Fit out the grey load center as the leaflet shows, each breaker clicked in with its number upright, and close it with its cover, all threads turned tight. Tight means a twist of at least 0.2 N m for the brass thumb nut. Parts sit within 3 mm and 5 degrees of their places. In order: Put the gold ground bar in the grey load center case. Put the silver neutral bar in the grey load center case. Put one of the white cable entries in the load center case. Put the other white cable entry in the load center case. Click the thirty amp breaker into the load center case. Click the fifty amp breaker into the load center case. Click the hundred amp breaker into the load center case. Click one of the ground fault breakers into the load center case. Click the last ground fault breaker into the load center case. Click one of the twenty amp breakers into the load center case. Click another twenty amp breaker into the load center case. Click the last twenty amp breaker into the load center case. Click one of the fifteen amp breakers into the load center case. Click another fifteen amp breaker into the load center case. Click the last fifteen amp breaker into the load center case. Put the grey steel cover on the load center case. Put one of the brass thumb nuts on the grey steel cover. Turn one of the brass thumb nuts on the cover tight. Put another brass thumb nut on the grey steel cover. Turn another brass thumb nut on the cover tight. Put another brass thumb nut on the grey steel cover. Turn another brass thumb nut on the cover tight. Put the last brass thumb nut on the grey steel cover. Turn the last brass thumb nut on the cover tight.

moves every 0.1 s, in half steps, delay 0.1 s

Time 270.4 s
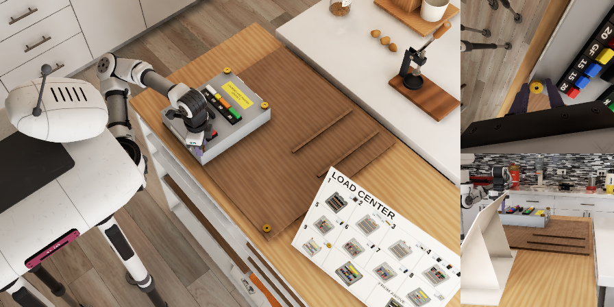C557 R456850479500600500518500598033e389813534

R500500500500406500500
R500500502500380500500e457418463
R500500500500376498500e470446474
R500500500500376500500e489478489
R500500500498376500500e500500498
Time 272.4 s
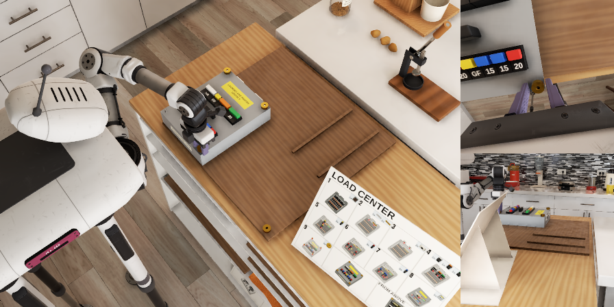C557 R456850479500600500573500432033e380799528

R500500500500376500500e500502502
R500500500500376500500e494490494
R500500500500384500467e496488494
R500500500500424500500
Re500500500
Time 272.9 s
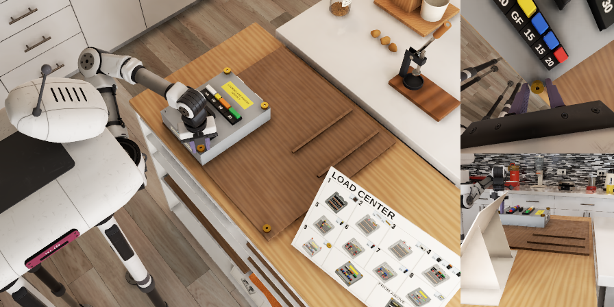C557 R456850479500600500596500529033e380798527

hold
R500500500500500500500
R500500500
hold
hold
R500500500500548500500
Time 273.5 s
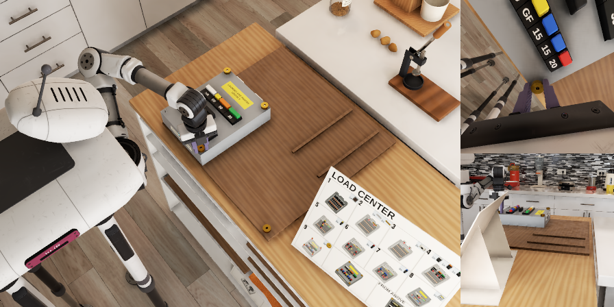C557 R456850479500600500594500534023e380798527

R500500500500596500500
R500500500500622500500e538568533
R500500500500624500500e528550522
R500500500500624500500e511524511
R500500500500624500500e502504502
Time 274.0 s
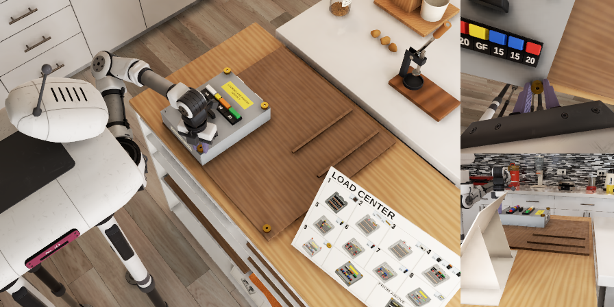C557 R456850479500600499587500451023e386809533

R498500500500624500500e498496498
R498500500500624500500e496496498
R498500500500626500500e498498498
R498500500502626500500e502500500
R498500502502624500500e500500500
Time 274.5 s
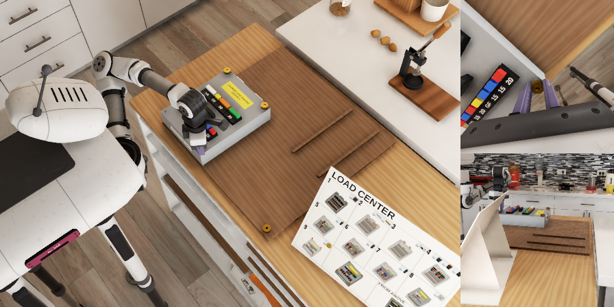C557 R456850478500600499496499400023e386809533

R498500502500624500500e498500500
R498500502500624500500e496496498
R498498502502624500500e496492498
R498498502502624500500e500500500
R498498502502624500500e502504502
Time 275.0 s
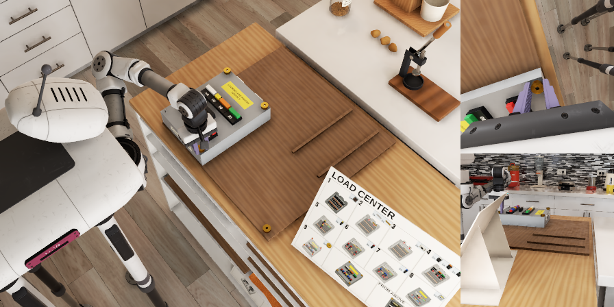C557 R456850478500600499410500457023e386809533

R500498504502624500500e502504502
R500498504502624500500e500500500
R500498504502624500500e496496500
R500498504502624500500e494492498
R502498502502624498500e494490496
